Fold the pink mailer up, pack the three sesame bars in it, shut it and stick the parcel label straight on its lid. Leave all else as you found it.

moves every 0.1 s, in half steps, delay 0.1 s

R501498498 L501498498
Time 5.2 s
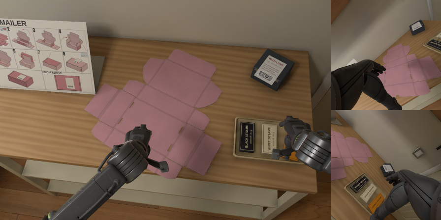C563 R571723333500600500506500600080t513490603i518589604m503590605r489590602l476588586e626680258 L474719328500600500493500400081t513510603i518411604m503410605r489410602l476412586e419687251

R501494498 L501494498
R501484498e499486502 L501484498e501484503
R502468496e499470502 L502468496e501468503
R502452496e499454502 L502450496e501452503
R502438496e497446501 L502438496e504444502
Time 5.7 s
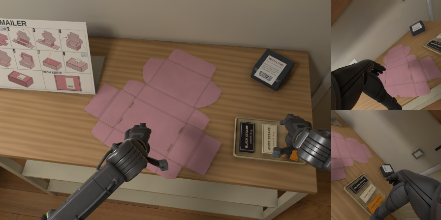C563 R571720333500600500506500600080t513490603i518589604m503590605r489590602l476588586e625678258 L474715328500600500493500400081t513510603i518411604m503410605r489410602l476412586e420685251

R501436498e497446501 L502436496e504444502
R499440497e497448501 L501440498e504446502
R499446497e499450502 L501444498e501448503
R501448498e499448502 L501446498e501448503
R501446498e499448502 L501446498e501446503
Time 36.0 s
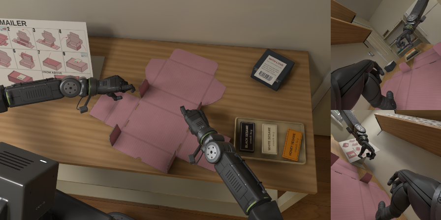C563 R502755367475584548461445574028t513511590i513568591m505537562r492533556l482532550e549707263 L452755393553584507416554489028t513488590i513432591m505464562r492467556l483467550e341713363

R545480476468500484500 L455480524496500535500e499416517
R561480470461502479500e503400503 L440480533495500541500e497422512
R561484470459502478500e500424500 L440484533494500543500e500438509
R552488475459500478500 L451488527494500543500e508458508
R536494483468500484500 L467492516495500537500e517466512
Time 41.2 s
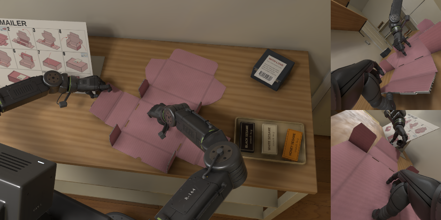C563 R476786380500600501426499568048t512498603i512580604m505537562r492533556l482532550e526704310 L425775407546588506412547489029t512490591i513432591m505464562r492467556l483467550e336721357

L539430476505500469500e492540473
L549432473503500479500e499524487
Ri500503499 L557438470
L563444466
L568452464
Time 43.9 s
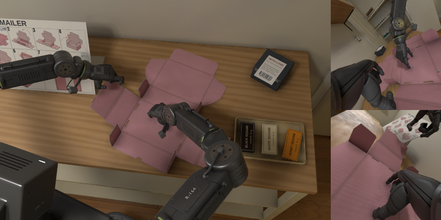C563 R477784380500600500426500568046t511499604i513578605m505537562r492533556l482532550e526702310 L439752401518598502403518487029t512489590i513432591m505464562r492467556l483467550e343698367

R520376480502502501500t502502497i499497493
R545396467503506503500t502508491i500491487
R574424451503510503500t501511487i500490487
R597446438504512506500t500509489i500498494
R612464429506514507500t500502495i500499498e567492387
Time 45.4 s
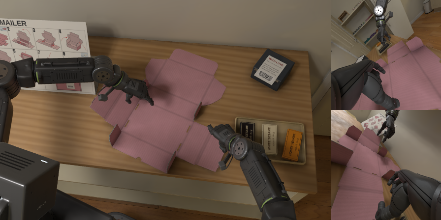C563 R530773352492599514451484586028t513511590i513568591m505537563r492533555l482532550e550700261 L465758385502600499401502517047t512501604i513419604m505464562r492467556l483467550e371697375

R511558494500504500500 L555586474
R502524496 L525610487
R496504498501502498500 L505626493501500498500
L497614497e524570484
L495586498e516550488
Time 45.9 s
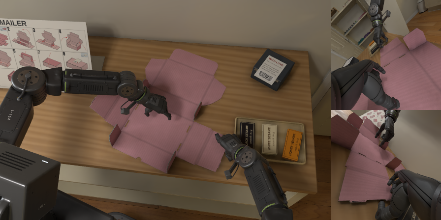C563 R534785351492599515454483587029t513511590i513568591m505537563r492533555l482532550e549707261 L478776380499600499402499522047t512502604i513420604m505464562r492467556l483467550e387708374

L494550499
hold
L494514499
Lt501500499
hold
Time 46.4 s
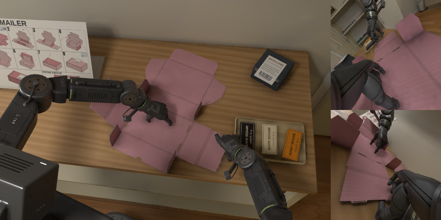C563 R534785350492598516455483587029t513511590i513568591m505537563r492533555l482532550e549707261 L477786379500600500402500522048t512502604i512420604m505464562r492467556l483467550e389713373

hold
Lt502500500i500500501
hold
R497504501
R497516503502500501500
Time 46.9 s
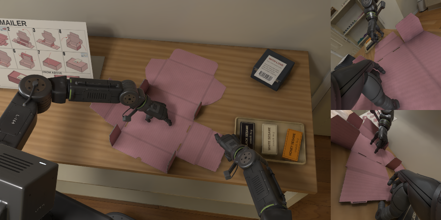C563 R534785350492598516455483587029t513511590i513568591m505537563r492533555l482532550e549707261 L477786379501600500402501522048t512502603i513420605m505464562r492467556l483467550e388713373

R497522503504500502500
R497522503 Lt502500501
R495514502
R489508504 L496514500t503500501
R487498505504500502500 Li500499500
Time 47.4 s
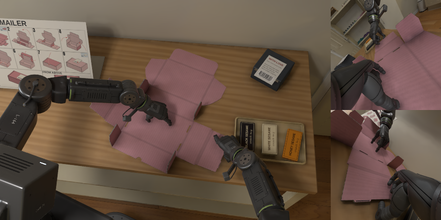C563 R533788351491598517455481587029t513511590i513568591m505537563r492533555l482532550e549710262 L478786379501600500402501522048t512502604i513420605m505464562r492467556l483467550e388713373

R489486504511500505500
R495474502518500510500
R496462500523500512500
R492456503527500514500t501501500 Lt503499500i500498500
R488450503530500515500
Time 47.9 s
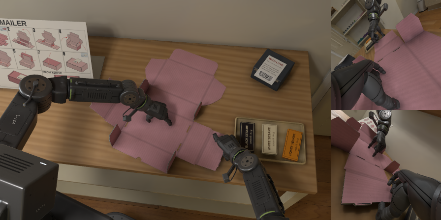C563 R532784352486595527456470585029t512510591i513568591m505537563r492533555l482532550e548713258 L478786379501600500402501522048t512502604i513420605m505464562r492467556l483467550e388713373

R480442506534500517500e488540453 Lt503499499i500498499
R476434509538500519500e483546453 Li500498499
R468430512536500518500e483544460
R465428515530500515500e484538471
R457430518521500511500t501501500e489526484
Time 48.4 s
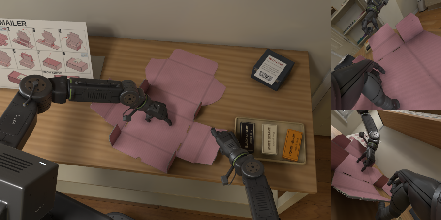C563 R526769354475583550461444573028t513511591i513568591m505537563r492533555l482532550e546721247 L477786380500600500402500522048t512502603i513419604m505464562r492467556l483467550e388713373

R450434524512500507500e495514498
R441440529e501500513 Lt502499500
R435446533e506490527 Lt502499501
R430458535500500500500e511476540
R429470539496500498500 Li499499501
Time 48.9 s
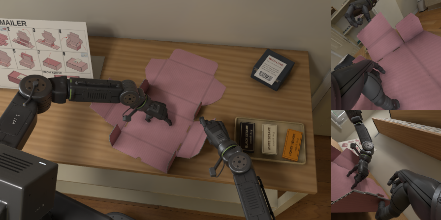C563 R516758360472579554463439570028t513511591i513568591m505537563r492533555l482532550e545722248 L477786380500600500402500522048t512502603i513419604m505464562r492467556l483467550e388713373

R429480537493500497500 Lt501499501
R435488535491500496500t501500499
R449494526491500496500
R470498518493500497500 Lt500499500
R494496504488500493500 Li500498499
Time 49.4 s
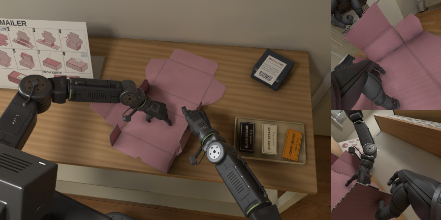C563 R503755366474582550462443573028t513512590i513568591m505537563r492533555l482532550e548711261 L477786379500600500402501522047t512502604i512420605m505464562r492467556l483467550e388713373

R522490490477500488500t500499500
R546484479466500483500 Lt499499500
R562482473460500481500
R564486473459500478500
R553490478459500478500e491424511
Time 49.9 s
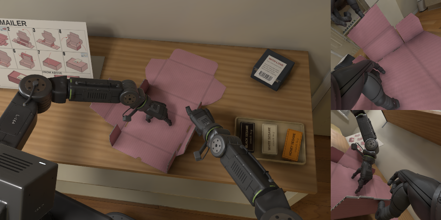C563 R509753363482592534457462582029t514511590i513568591m505537563r492533555l482532550e550692266 L477786379500600500402500522048t512502604i512419604m505464562r492467556l483467550e389713373

R538494484467500481500e491448516
R521498492 Lt499500500i500499500
hold
R502500501496500498500
hold
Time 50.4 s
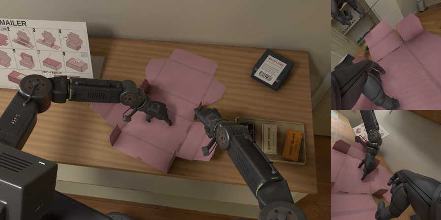C563 R516752360491598518454480587028t514511590i513568591m505537563r492533555l482532550e548682268 L477786379500600500402500522048t512502604i512419604m505464562r492467556l483467550e389713373

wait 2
Lt499499500
Li500499500
R497502501 Lt499498500
hold
Lt499497500
R500500500
hold
Lt499497500
L497506501t499496500
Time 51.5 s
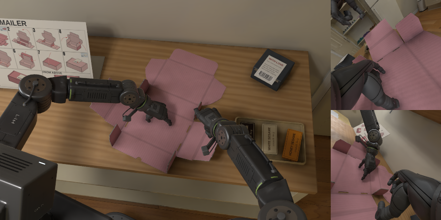C563 R516752360491598517454481587028t514511590i513568591m505537563r492533555l482532550e548682268 L477786379500600500402500522047t512501604i513419604m505464562r492467556l483467550e389713373

L497468501
L497424501i500501500
L497382501t500500501
L487370501t501503500e472426514
L465384511501496498500t501504500e456434511
L438408523500492496500e431450507
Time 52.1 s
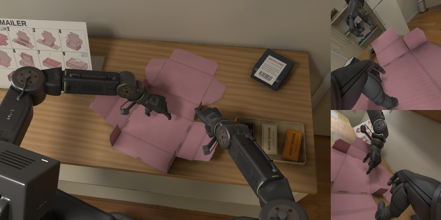C563 R516752360491598517454481587028t514511590i513568591m505537563r492533555l482532550e548682268 L477771380500600500402500521045t511499604i513419604m505464562r492467556l483467550e385704375

L409436539498488495500t501502500e406470500
L388454547497488492500e388486492
L375464552497486492500e376492483
L376470549497486492500e381496477
L411478533498490495500e421502481
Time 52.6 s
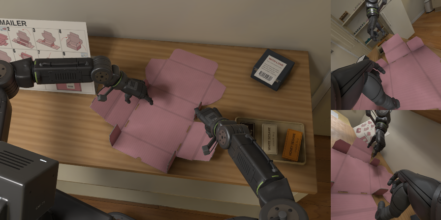C563 R516752360491598517454481587028t514511590i513568591m505537563r492533555l482532550e548681268 L460756388504600500401504514048t513502604i513419604m505464562r492467556l483467550e365697374

L451486518e459502489
L482496505
hold
hold
hold
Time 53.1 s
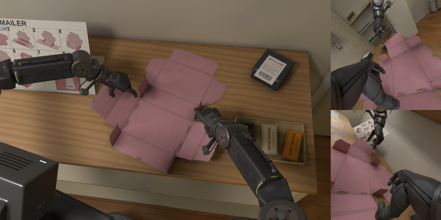C563 R516752360491598517454481587028t514511590i513568591m505537563r492533555l482532550e548682268 L449754392507600499401507510048t513502604i513419604m505464562r492467556l483467550e355696372

hold
L497498497
L495498496
hold
hold
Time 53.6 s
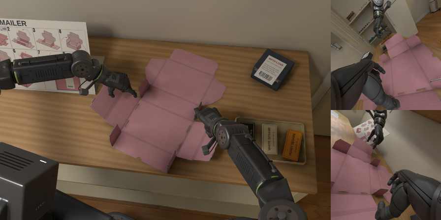C563 R516752360491598517454481587028t514511590i513568591m505537563r492533555l482532550e548682268 L448754392506600499401506510048t513502604i513419604m505464562r492467556l483467550e354696372

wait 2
Lt500501500i500499500m500500502
Lt500503500i502496501m500498515r500501508l500501502
Lt500506500i504494501m499482534r499497526l501503515
Lt500507500i505493500m498462540r497467545l498486536
Lt500506499m499454528r497448538l494456537
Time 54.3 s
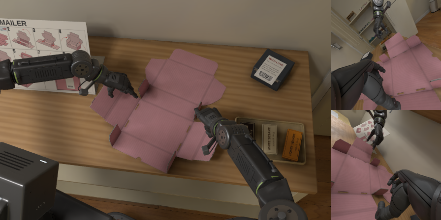C563 R516752360491598517454481587028t514511590i513568591m505537563r492533555l482532550e548682268 L448754392506600499401506510059t513506604i515414605m504457587r491468573l483470559e354696372

Lm500462510r499452520l492448522
Lt500501500m500479500r500471502l495458500
Lr501487498l500484495
Ll501492496
Rt499500500 Ll500494497
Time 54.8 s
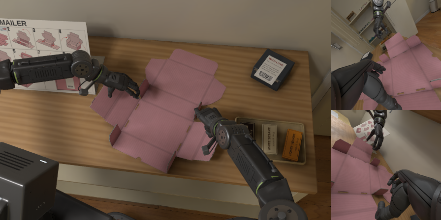C563 R516752360491598517454481587028t514511590i513568591m505537563r492533555l482532550e548682268 L448754392506600499401506510081t513511603i518411604m503411605r490412603l477418589e354696372

Rt500499502i500502503m500500501r500500501
Rt502495509i500507510m499502515r500498507l501499503
Rt501488512i502515512m499515532r499505528l501499517
Rt499482510i503516509m498543539r497531545l499515537
Rt500484505i505513503m499546528r497553539l493544537
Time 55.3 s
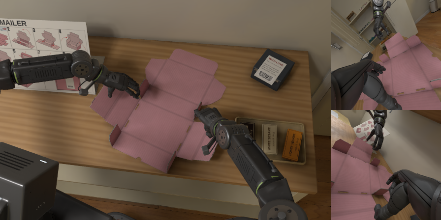C563 R516752360491598517454481587045t515503601i514580603m504542586r492533573l483530560e548682268 L448754392506600499401506510081t513511603i518411604m503411605r490411602l476412586e354696372

Rt499490501i502506501m499538511r498551519l493555519
Ri502502500m500519501r501530502l496539501
Rr501513498l500517495
Rt499499500l500507496
R496500498t499505501i500498500m500499499r500499500l500502499 L495500496t500494501i500502500m500502500r500502500l500501501
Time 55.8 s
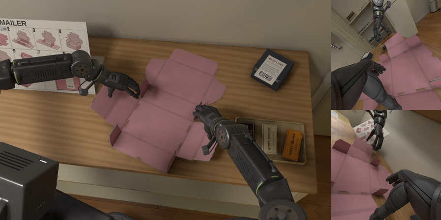C563 R516752360491598517454481587080t513490603i518587605m503589606r489589602l477585588e548682268 L448754392506600499401506510081t513511603i518411604m503411605r490411602l476412586e354696372

R469504506493484495500t500508501i500495500m500496499r500495500l500499501e495514531 L471498476508508497500t500488501i500507501m500508500r500507500l500505503
R431512518483466488500t500506501i500496500m500496500l500498501 L440498452518520493500t500485501i500512501m500513500r500512500l500509504
R401518531480458487500i500499499m500494500r500496500 L419498430529530489500t500487500i500514500m500513500r500512500l500509504
R388520543483462488500i500502498m500495500r500496500l500497502 L416502417532534488500t500488500i500512500m500512500r500512500l501508503
R385522553489472491500i500503498m500496500 L446512409536536492500t500487500i500512500m500512500r500512500l500508502
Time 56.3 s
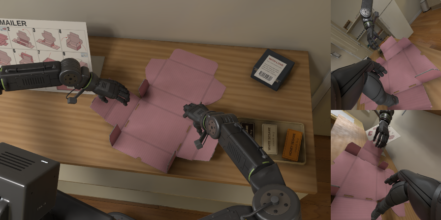C563 R506755364495600507439491579073t513496604i517579607m503583605r489584602l477582589e546683277 L439754384511599510403509521057t513495604i518425605m503424605r490423602l476421590e345697368

R389522559492480492500i500508498e441500616 L482522401541538501500t500486500i500513500m500512500r500512500l500512501
R396526559494484493500t500501500i500506498m500498500e434504611 L510542413540534504500t500494500i500512500m500512500r500512500l500514501
R403530558495486496500t500516502i500497500m500495500e431510603 L519560432531524505500t500497500i500505500m500505500r500505500l500512500e525514518
R417544549497490497500t500502500i500500499m500500501 L516554459517514501500t500497500i500504500m500505500r500505500l500505500e525520513
R436562537499492497500t500502500i500499500m500500501 Lt500497500m500503500r500503500l500503500e512512507
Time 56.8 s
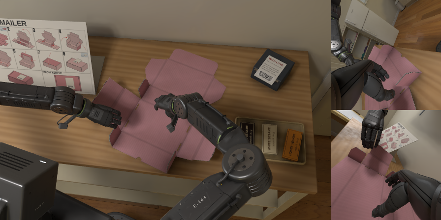C563 R483760376499600500428499569063t513503606i517581606m503578605r489581602l477582589e534683300 L437761369516593532410500544030t513482605i518440605m503439605r490438602l477439592e338699364

R463584521t500514499i500492501m500497500 Lt500494498i500505499
R483600508t500496499i501500500m500501499 Lt499500500i500501500m500501500
R497582501i500500499 Lt500500501
R502548496 Lt500502501
R503518497i500501499
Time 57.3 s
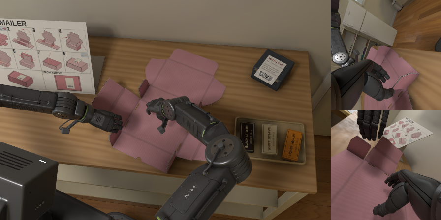C563 R476777380500600499426501567065t513501605i518580606m503580605r489581602l477582589e526694310 L437764367517593533411500546024t512479605i518443605m503442605r490441602l477440592e339700365

hold
hold
hold
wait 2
R502496496 L502500496
R502496495 L503500497
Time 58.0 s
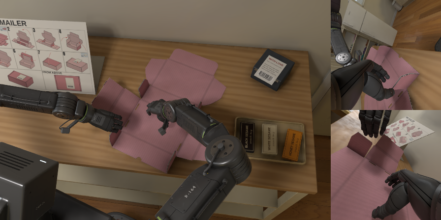C563 R477779380500600500426500567069t513499605i518580605m503580605r489581602l477582589e526696310 L437764367517593533411500546024t513479605i518443605m503442605r490441602l477440592e339700365

hold
L501500498
hold
hold
R499522497 L499520497502502501500t500496500i500504500m500504500r499504500l500504500
R496544498500502500500 L499540497t500495499i500502500m500501500
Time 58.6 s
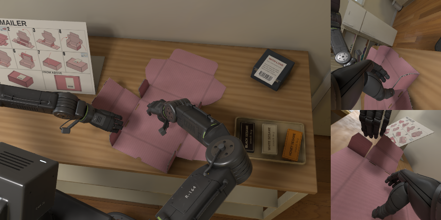C563 R477778379500600500426500567069t513499605i518580605m503580605r489581602l477582589e527696310 L437764367517593533411500546024t513479605i518443605m503442605r490441602l477440592e340700365

R496552498e488540508 L499552497t500497500i500502500m500502500r500502500l500502500
R498540499e488528508 L501546498t500498500i500501500r500505500l500504500
R499522497e495520502 L501530498t501494499i500504499m500502500r500505500l500505500
R500510496e497512501 Lt500497500i500505500m500505500
Rm500501501e497510503 Lt500496500r500505500l501506500
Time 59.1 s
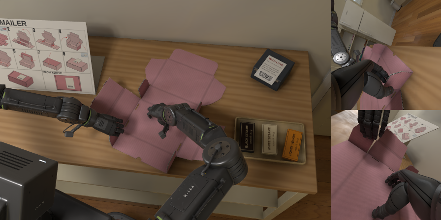C563 R477786380500600500427500568069t512498605i518580605m503580604r489581602l477582589e525701311 L437773367517593533412500547013t513472604i518448605m503446605r489449602l476448592e341704366

L501500498i500504500m500505500r500505500l501506500
Rt501499500m500501502 Lt500497500i500505500m500505500r500505500l500506500
Rm500502502 Lt500496500i500505500m500505500r500506500l500505500
Lt500496500i500505500m500505500
Lt500496500i500505500m500505500
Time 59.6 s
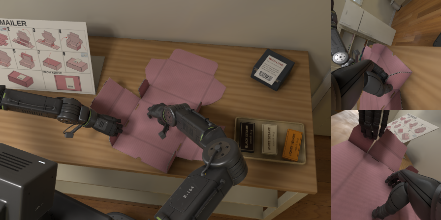C563 R477786380500600501427499568069t512498605i518580605m503580605r489581602l477582589e525701311 L437773367517593534412500547003t513469604i518454605m503453605r489456603l477455592e342704366

Lt500498499i500502499m500500499l500502500
Lt500492497i500503498m500500499r501502499
Lt501487495i499505497m500501498r501503499
Rm500503502 L502498501t501485494i499507497m500503499
L506496507497500501500l500501500
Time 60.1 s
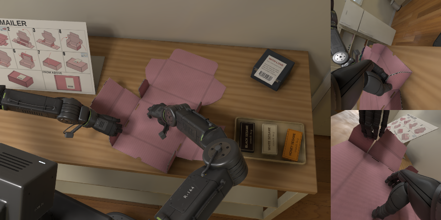C563 R477786380500600501427499568069t512498605i518580605m503580605r489581602l477582589e525701311 L437773367517593533412499547000t513467604i517456605m503455604r489457603l477457592e342704366

L511492516497500503500t501487495r500504498
Rm500503501 L517490525494500504500
Rm500503501 L521490533492500503500
L524494539491498505500
L524498541491498505500
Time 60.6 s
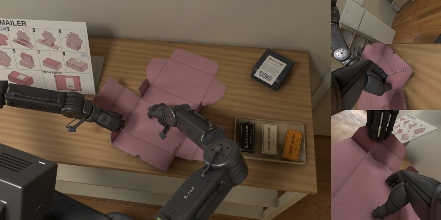C563 R477786380500600502427499568070t513498605i518580605m502581605r489581602l477582589e525701311 L440772372515595529412499547000t514467604i517456605m503455605r489456603l476458592e346702368

L524504539491498505500
L524512541489500504500
Rm502501501 L524518541487500505500
L523524538483500508500t498488495m501504497r501501500
L522528536483500510500
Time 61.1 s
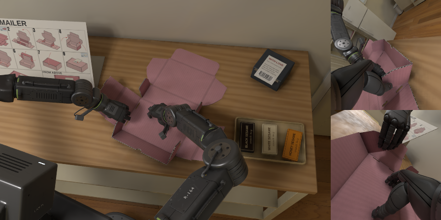C563 R477786380500600502427499568070t513498605i518580605m502582605r489581602l477582589e525701311 L444773379511597522411500547000t514466604i517456605m503454605r489460601l476458592e352703370

Rm503500500 L519532532482500512500
L518538528480500511500e551526509
L516540522481500509500e553528508
Rt499500500 L513536515483500508500
Rm502499501 L510528507489500506500t500492497i500505498m500505498
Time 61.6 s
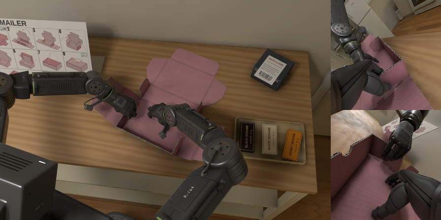C563 R477786380500600501427499568071t513498605i518580605m503582605r489581602l477582589e525701311 L448780385504600507412500547000t512466603i517456605m504454605r490460602l476458592e362708373

L505518502t501497499i500502499m500502499
Lt501500500i500499500m500499500r500499500l500499500
Lt501501500i500498500r500498500l500498500
Rt498500500m502498502 Lt501502500i500498500m500498500r500497500l500497500
Lt500502500i500497500m500497500r500497500l500497500
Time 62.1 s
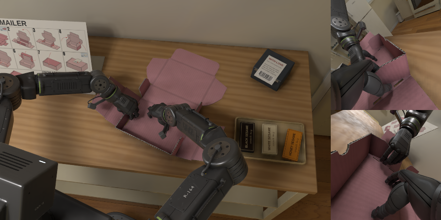C563 R477786380500600501427499568071t513498605i518580605m503582605r489581602l477582589e525701311 L449783385502600503412500547001t513467603i517455605m504453605r490459602l476457592e365710373

Lt500506500i500492500m500494500r500492500l500491500
Lt500506500r500492500l500488500
Lt500505501r500491500l500491500
Rm502498501 Lt500503501m500498500r500493501l501494500
Rm502497501 L500490500t500504501i500496501m500496501r500493501l500495500
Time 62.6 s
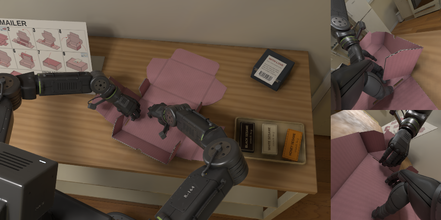C563 R477786380500600502427499568071t512498605i518580605m504582605r489581602l477582589e525701311 L449783385502600504412500547015t512474604i517447605m504447605r490449602l476445592e365710373

Rt499501499 L500448500t500504500m500496500r500495500l500495500
Rm501497501 L502402505499500502500
L513384525i500498500
R499510493496498498500 L526396555497500503500e536460512
L545426596494500504500e584480513
